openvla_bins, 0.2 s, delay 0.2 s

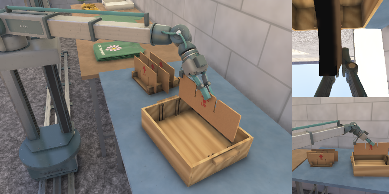R 209 -8 755, 37 91 -19, 88 -28 38, 3. Camera 1484, 0 -82 -57

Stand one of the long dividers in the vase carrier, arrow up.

128 136 133 128 128 128 0
